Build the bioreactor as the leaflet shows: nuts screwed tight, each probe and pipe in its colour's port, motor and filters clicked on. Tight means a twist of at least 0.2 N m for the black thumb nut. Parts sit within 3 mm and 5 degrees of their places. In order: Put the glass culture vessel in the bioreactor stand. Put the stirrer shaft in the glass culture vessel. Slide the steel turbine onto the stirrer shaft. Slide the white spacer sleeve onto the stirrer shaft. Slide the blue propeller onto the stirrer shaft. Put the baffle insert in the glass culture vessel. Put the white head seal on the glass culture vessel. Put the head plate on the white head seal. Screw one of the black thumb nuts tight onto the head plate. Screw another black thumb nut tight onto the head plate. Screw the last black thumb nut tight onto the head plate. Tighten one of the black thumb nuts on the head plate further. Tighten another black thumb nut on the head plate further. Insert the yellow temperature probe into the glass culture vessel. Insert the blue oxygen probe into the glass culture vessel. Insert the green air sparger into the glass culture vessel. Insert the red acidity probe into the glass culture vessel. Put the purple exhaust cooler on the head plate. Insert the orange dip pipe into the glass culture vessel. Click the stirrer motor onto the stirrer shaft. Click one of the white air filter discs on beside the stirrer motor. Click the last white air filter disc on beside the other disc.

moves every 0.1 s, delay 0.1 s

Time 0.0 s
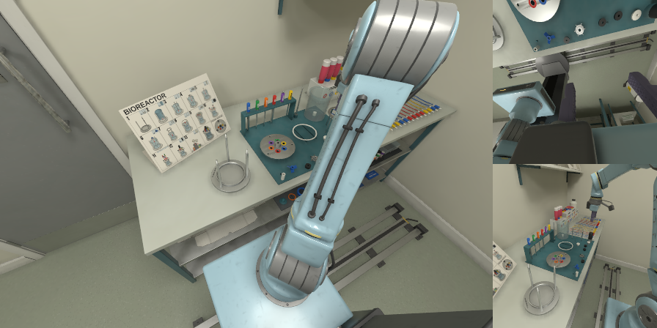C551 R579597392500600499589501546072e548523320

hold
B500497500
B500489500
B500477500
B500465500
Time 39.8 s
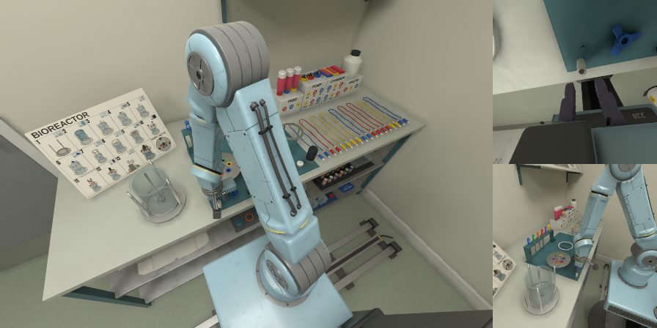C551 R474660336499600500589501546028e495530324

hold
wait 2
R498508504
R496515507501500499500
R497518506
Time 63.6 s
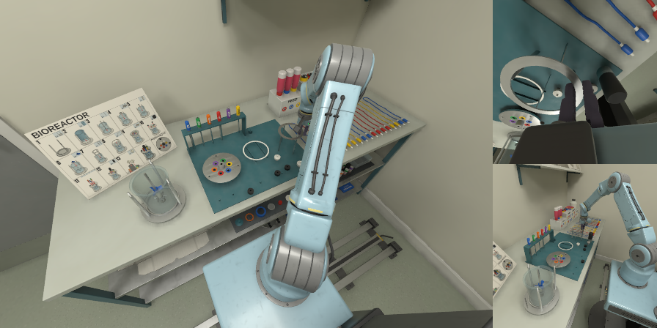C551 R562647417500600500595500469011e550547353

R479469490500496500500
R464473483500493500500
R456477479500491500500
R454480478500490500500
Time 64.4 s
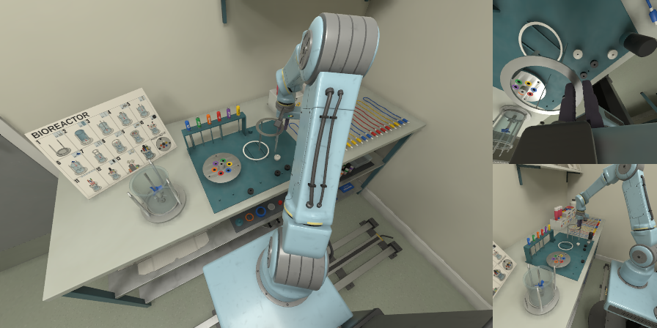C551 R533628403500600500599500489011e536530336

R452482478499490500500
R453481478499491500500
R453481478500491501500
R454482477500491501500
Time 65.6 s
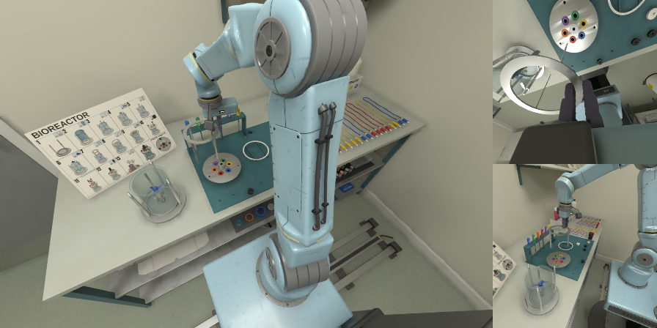C551 R473604373500600500595500531011e518519314

R452487477500490501500
R452491477500490500500
R452497477500490500500
R451500476500490500500
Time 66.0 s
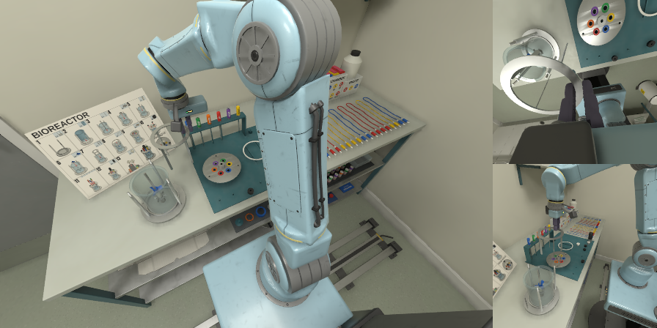C551 R452598363500600500589500545011e512520313

R453504478500490501500
R457509480500490501500
R471515486
R486518493
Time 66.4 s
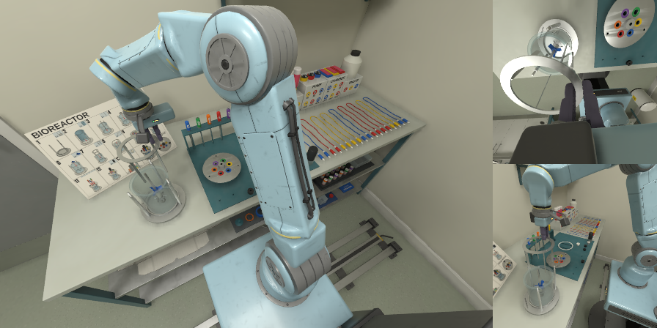C551 R432600353500600501581499558011e501524317

R496512498
R499504499
hold
hold
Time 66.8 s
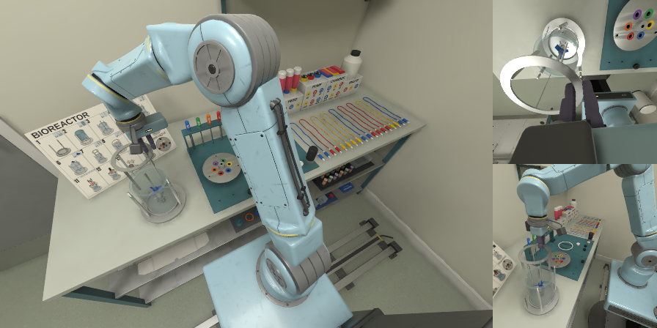C551 R428605351500600501581500559011e498526319

hold
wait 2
R500505501499500501500
R500511501
R500512501
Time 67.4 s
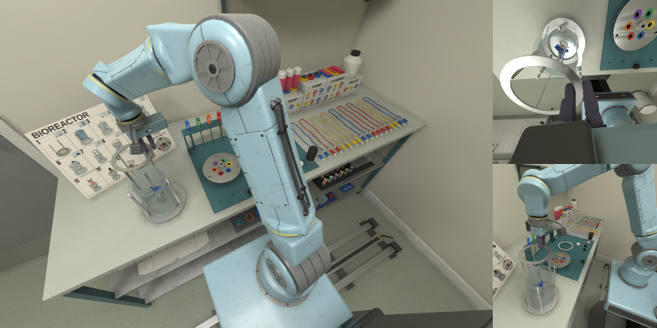C551 R428606351499600500581500559011e498526319

R500508500
R500506499
R500506500
R500504500
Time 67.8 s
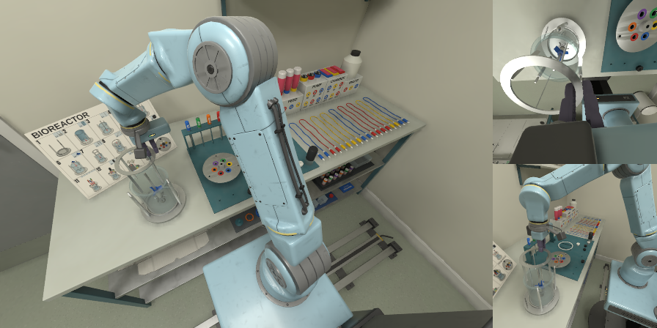C551 R428610351499600500581501559011e497527320

hold
R500500500
hold
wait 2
R500513500
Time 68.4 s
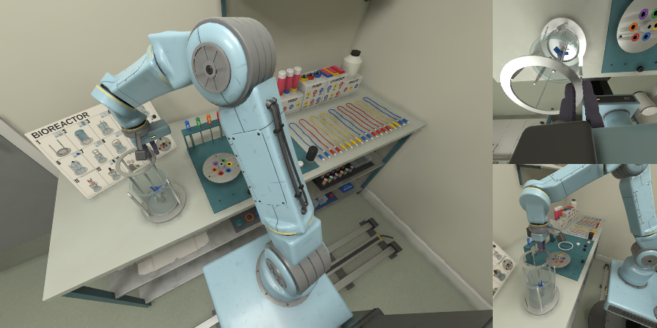C551 R428611351499600500581501559011e497527321

R500527500
R499537501
R500538500e491513516
R500534500e492512515
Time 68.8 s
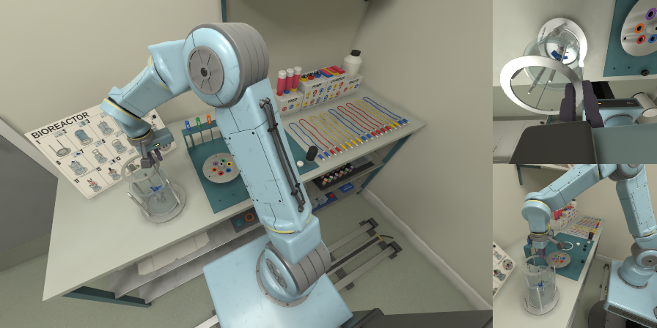C551 R428621351499600500581501559011e494530324

R500527500e492510511
R500519500e493507507
R500512500e496504504
Re498502502
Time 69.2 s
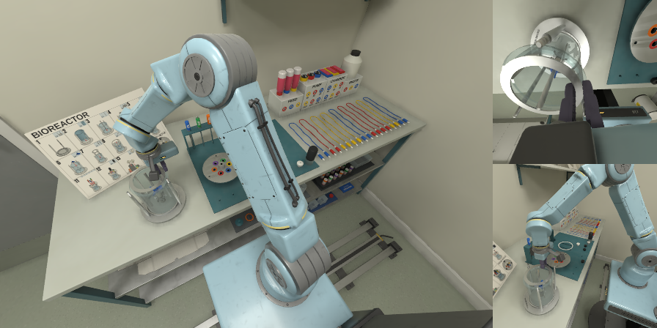C551 R428634351499600500581501559011e490534329

R500501500
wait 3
R500500500
hold
R500500500499500500510
R500500500499500500507
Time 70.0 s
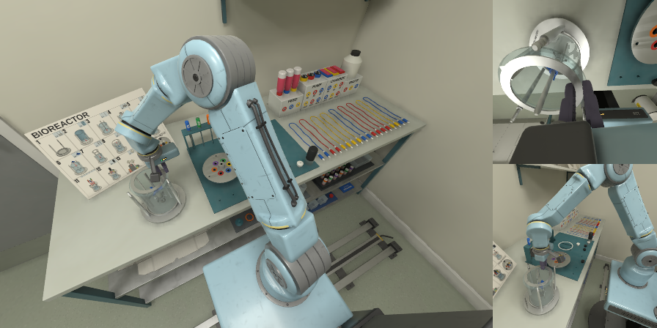C551 R428635351499600500581501559011e490535329

hold
hold
hold
R499500500
R499500499
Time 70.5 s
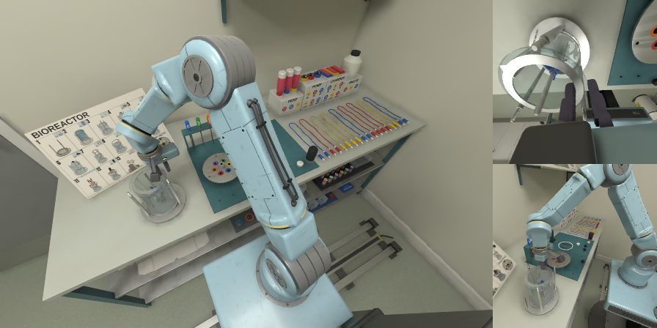C551 R428635351499600499581501559018e490535329

R499500499
hold
hold
R503488501
R508479504500498500500
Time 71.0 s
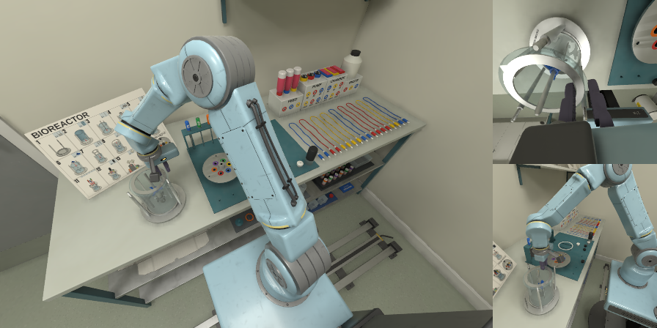C551 R428635351499600499581501559018e490535329

R519485509500493500503
R528499515500487500503
R536509519500483500500
R541514521501482500500
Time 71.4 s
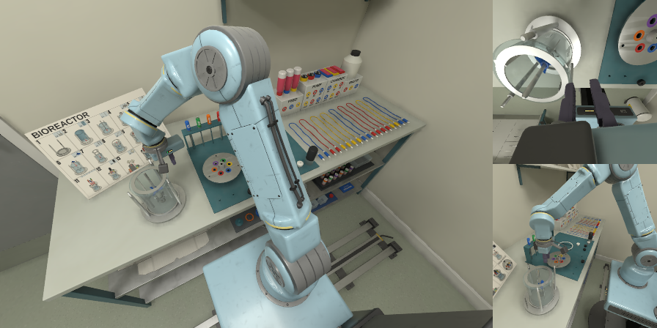C551 R435630355499600499574501567021e497532329

R542516521501482500500
R543516522500482500500
R544517522500482499500
R543517522500482499500
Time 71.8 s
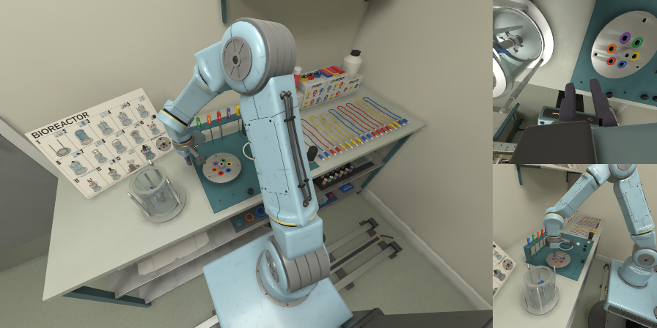C551 R453636364499600499553501585021e507532334

R542517521500483500500
R543518522500483500500
R543518522501482500500
R543518522501482500500
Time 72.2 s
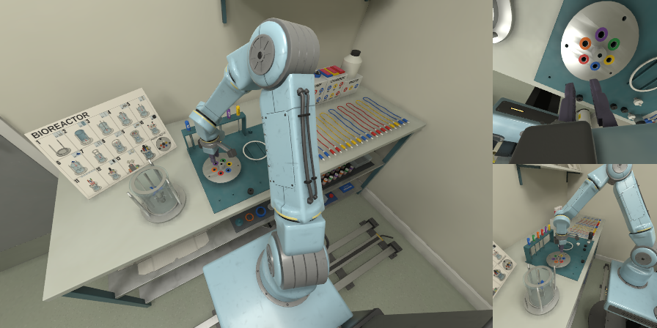C551 R472644374500600499528501596021e518534341

R542518522500482499500e530512517
R542517522500482499500
R543517522501483500500
R543518522501482500500
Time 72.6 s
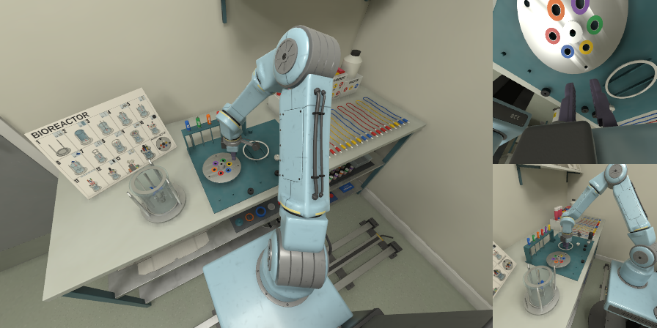C551 R490652384500600499501501600021e530539348

R543518522500482500500
R544518522500482500500
R543517521501483500500
R539517520501484499500
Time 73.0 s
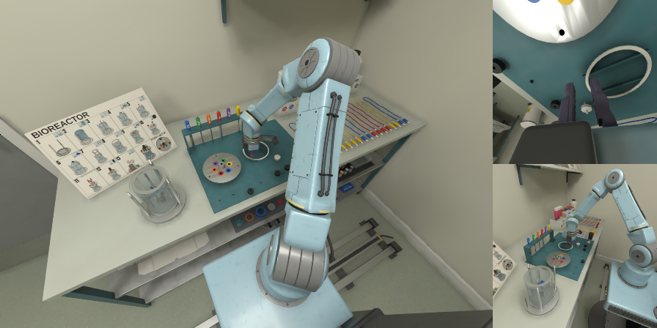C551 R509660394500600499474500597021e544546354

R532514517500486499500
R522509511500491500500
R511504505500495500500
R503501502
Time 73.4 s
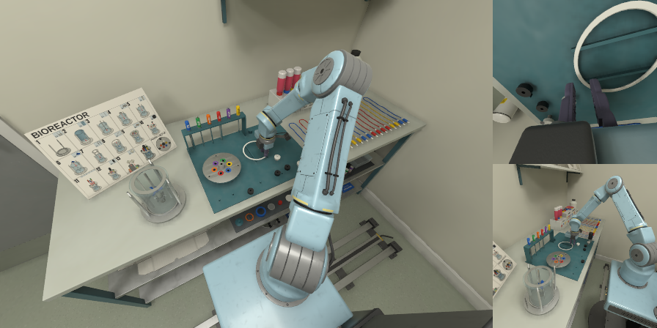C551 R523666401500600500455500589021e554553357

hold
hold
hold
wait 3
R495505496
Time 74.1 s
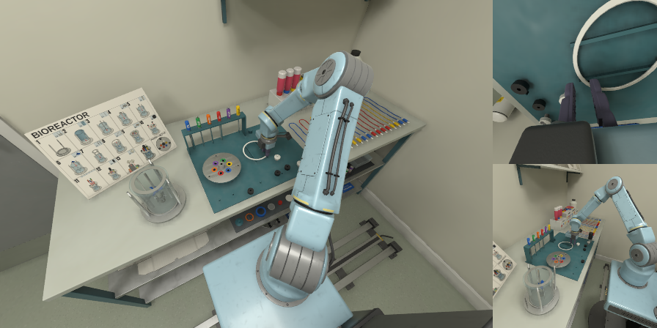C551 R524666401500600500454500589021e554553358

R490510493
R490513494
R493513497
R495509500
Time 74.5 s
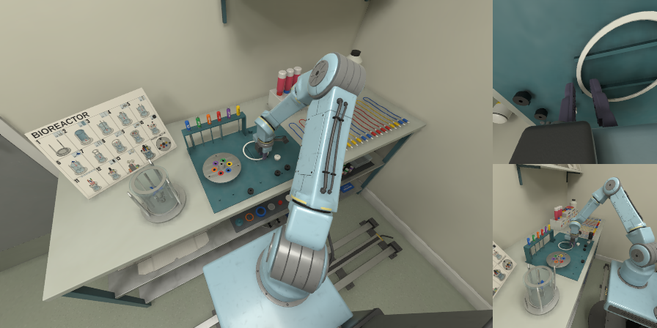C551 R520670399500600500454500589021e552554359

R497505503
R498502503
hold
hold
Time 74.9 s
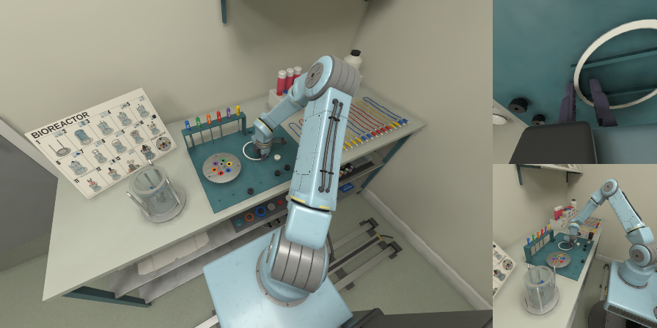C551 R519672400500600500454500589021e550556361

R501499500501500501479
hold
R500500500500500500500
hold
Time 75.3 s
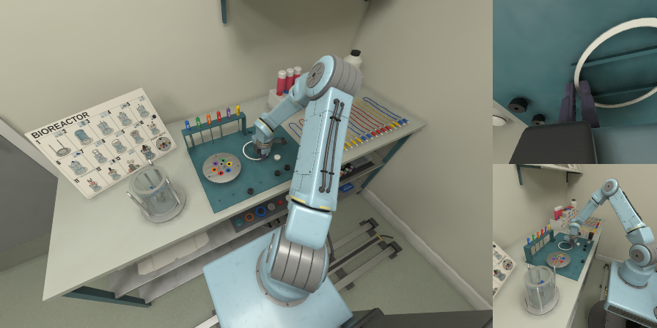C551 R519672400499600500454499589006e551556361

hold
hold
hold
hold
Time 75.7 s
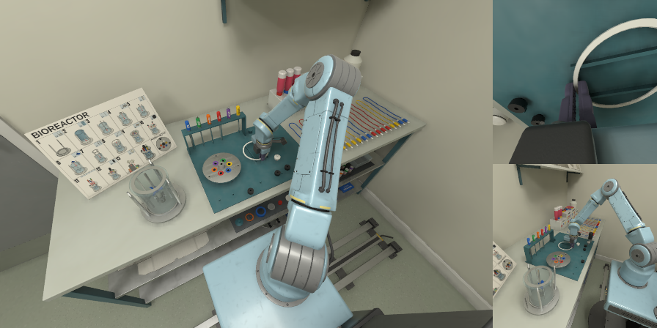C551 R519672400500600500454500589005e550556361

R500494500
R500487500
R500485500
R500488500
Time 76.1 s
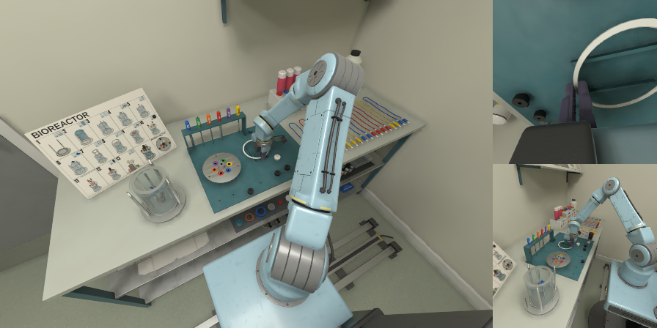C551 R519669400500600500454500589005e551554360

R500493500
hold
R500500500
hold
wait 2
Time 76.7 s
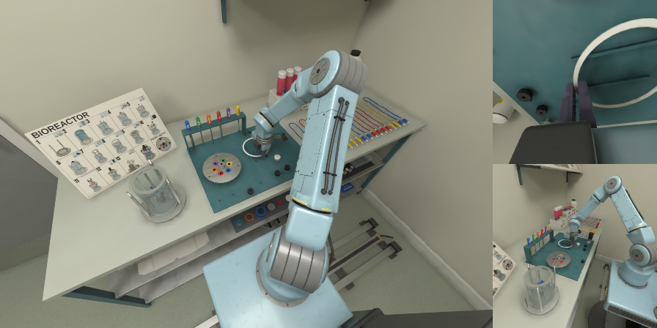C551 R519666400500600500454500589005e551552358

hold
R491494493e497495497
R480487485e491488492
R469480477e482481488
R463477473500501500500e477478485
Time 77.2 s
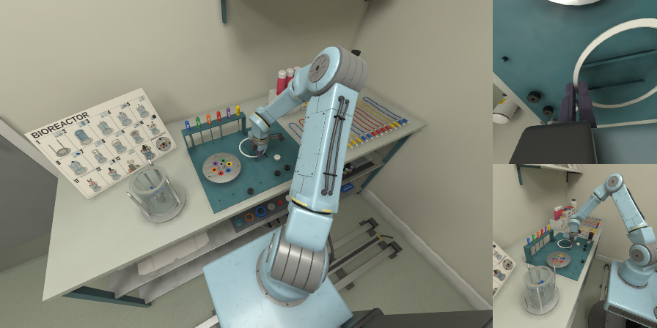C551 R513662396500600500454499589005e550550356

R461476472e476478484
R461476472e477480483
R461475472e478481482
R461475471e479482482
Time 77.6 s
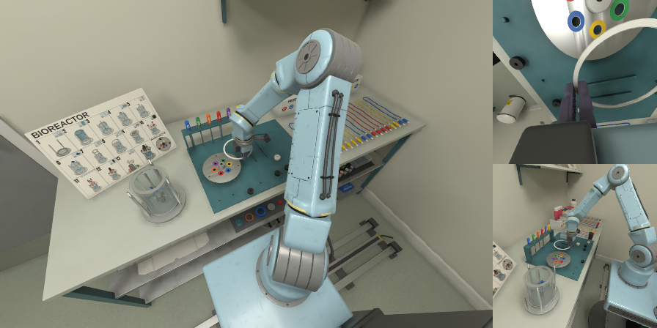C551 R497652383500600501455499589005e539540349

R461476472500501500500
R461476472
R460475471
R461476471
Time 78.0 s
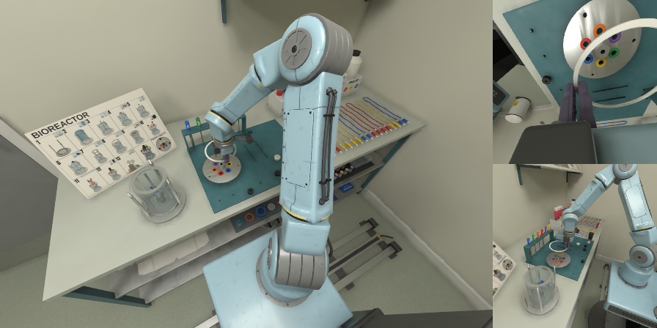C551 R480641370500600501455499590005e530533340

R462476472
R461475472
R460476471500501500500
R460477471
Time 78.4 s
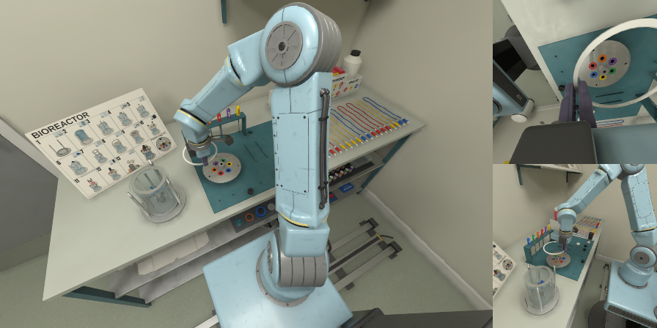C551 R463630358500600501456499590005e521528332

R459480470
R458485470e480501496
R457490469
R456494469499501501500
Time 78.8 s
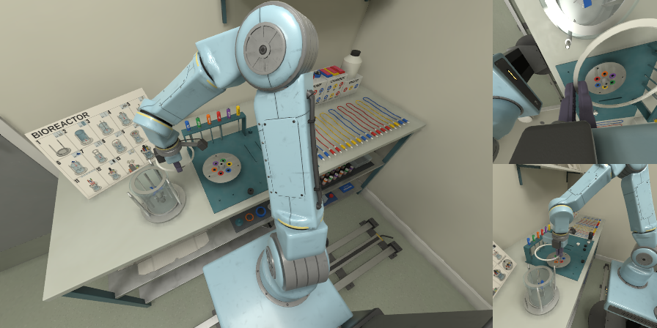C551 R445622344500600501456499590005e513526327

R456499468
R460503471
R473510480
R486516490
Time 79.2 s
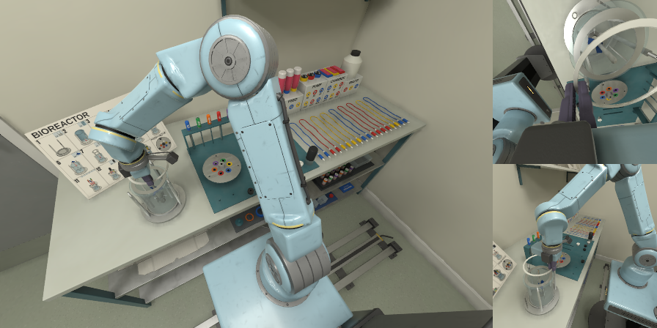C551 R428622331500600500457500590005e500530327

R495512497
hold
R501500500
hold
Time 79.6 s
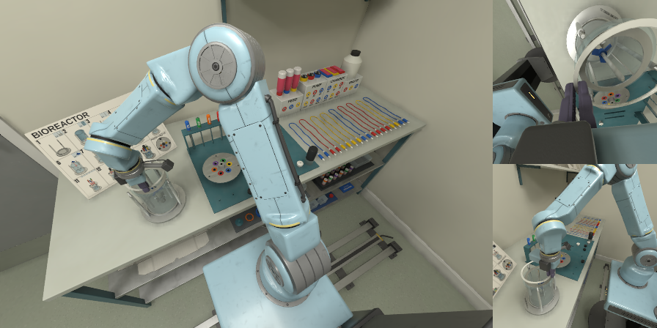C551 R425626330500600500457500590005e495532328

hold
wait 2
R499505502499500499500
R499510503498500498500
R499514503
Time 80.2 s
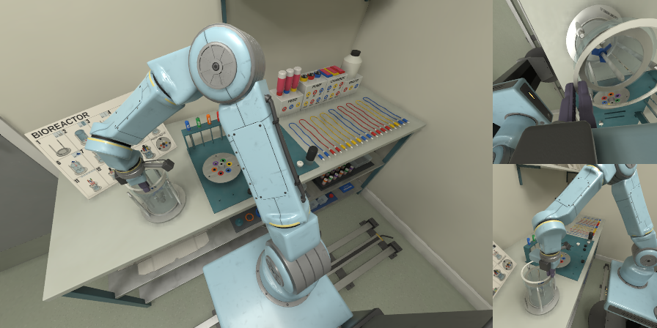C551 R425627330500600500457500590005e494533329

R500515501
R500513500
R500509500
R501504499
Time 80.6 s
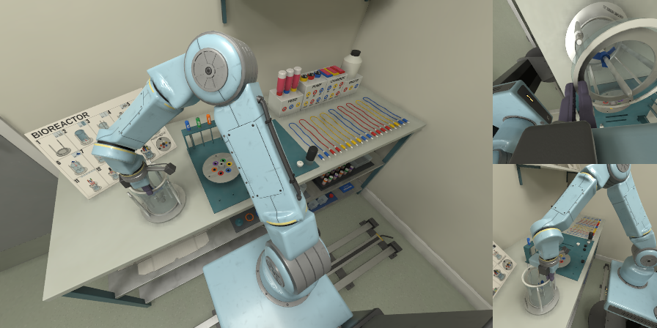C551 R425633331502600498457502590005e492536331

R501502498
hold
hold
hold
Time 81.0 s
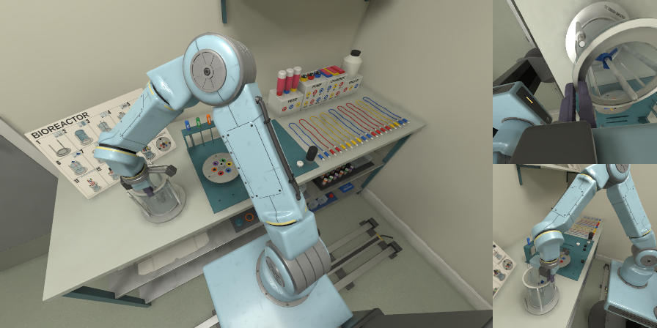C551 R425634330502600499457502590005e491536331

hold
R500500500
hold
R500500500500500500510
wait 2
R500500500
hold
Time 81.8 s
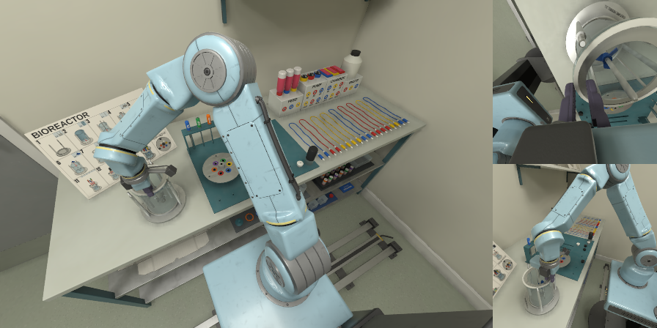C551 R425634330502600499457502590016e491536331

R500500499
R501500499
hold
hold
hold
